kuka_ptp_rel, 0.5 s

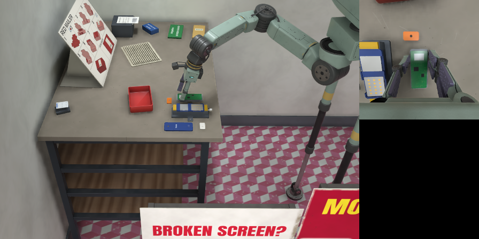R joints 60 105 -91 97 -89 79 46, 802 -120 35, 25 -11 -96, -15 -99 7, 45. Torso joints 569. Base. Camera 1027 1230 1034, -12 -76 -64, -99 14 1

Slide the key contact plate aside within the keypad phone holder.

PTP_REL {A1 -3.20, A2 4.57, A3 3.31, A4 6.17, A5 2.60, A6 2.74, A7 9.19}
GRIP(43.3)
